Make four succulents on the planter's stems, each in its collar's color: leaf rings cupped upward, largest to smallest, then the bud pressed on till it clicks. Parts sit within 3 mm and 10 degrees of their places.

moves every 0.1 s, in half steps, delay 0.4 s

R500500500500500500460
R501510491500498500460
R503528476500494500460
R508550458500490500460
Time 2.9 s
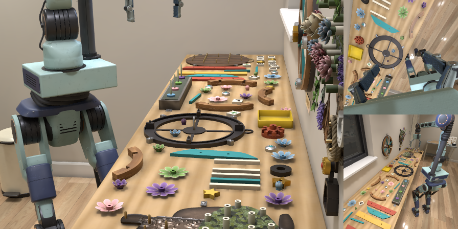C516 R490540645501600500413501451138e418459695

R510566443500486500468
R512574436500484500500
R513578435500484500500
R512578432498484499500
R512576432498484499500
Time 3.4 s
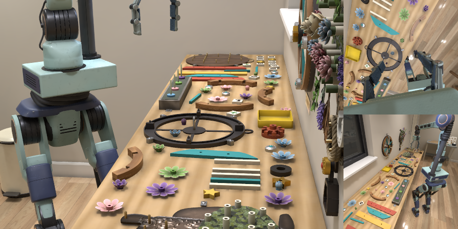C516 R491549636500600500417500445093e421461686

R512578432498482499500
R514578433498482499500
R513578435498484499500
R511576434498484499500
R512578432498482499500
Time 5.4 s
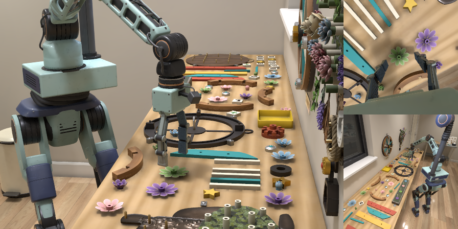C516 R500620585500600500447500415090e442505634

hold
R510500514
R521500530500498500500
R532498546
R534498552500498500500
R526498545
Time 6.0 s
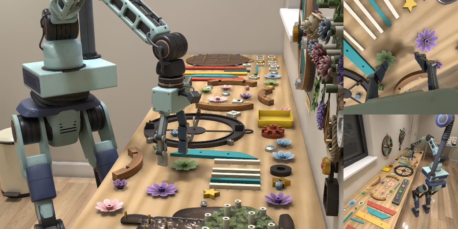C516 R500620586500600500447500415090e442505634

R519500533
R511500516
hold
R500500500
hold
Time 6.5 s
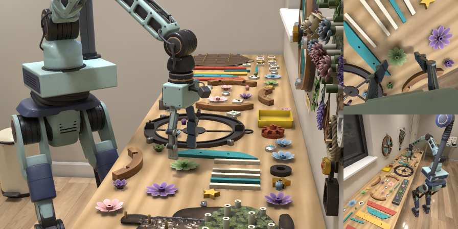C516 R508620597500600500448500414090e446502639

R500504500
R500522500
R497542501
R497548501
R499542502
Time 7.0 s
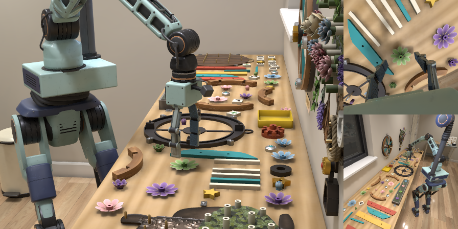C516 R509620599500600500448500414090e447502639

R500526500
R500514500
hold
hold
R500498500500498500486
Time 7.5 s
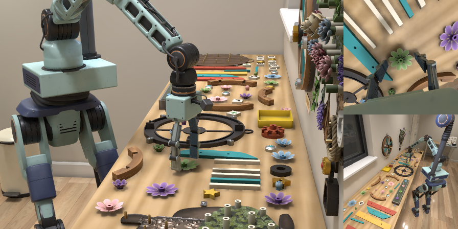C516 R509630599500600500448500414090e449507636

hold
R500500500500500500500
hold
hold
hold
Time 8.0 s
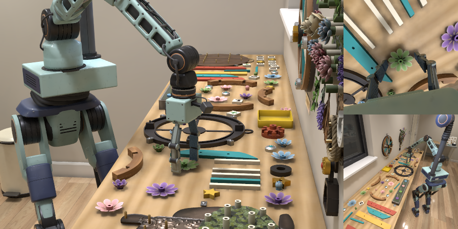C516 R508631599500600500449500414083e449507636

R500476500
R502446501
R501416510
R500408526e476444527
R503420556500498500500
R505440583
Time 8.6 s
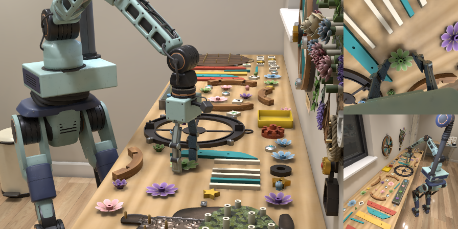C516 R509627599500600500449500414079e448504638

R508468604502496501500
R509484610502494501500
R509494610502494501500
R507494609502494501500
R506494610502494501500
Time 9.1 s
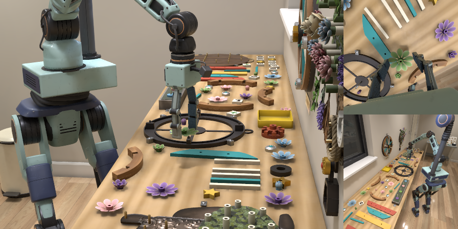C516 R509607613501600499450500413079e444488649

R508494611502494501500
R509496610502494501500
R506496610502494501500
R507494613500496500500e508482540
R508494611500496500500
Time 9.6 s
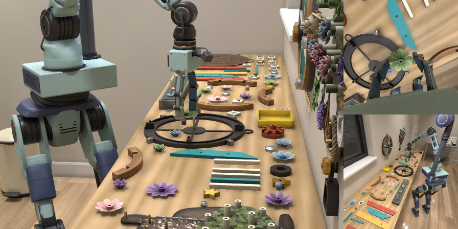C516 R512605646500600499455500411079e446478662

R507496609502494501500
R508494611502494501500
R507494613501494498500
R508494611501494498500
R509494610502494501500
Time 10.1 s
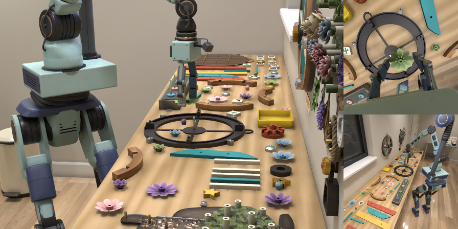C516 R513604673500600499459499409079e449474674

R507496609502496501500
R507496613502496501500
R508494611501494498500
R509494610501494498500
R508494611502494501500
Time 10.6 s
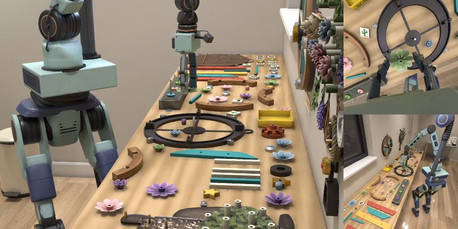C516 R515602703500600499464499407079e454473686

R509494610502494501500
R508496611501494498500
R509494614501494498500e531522545
R508494611e532526544
R507494609502496501500
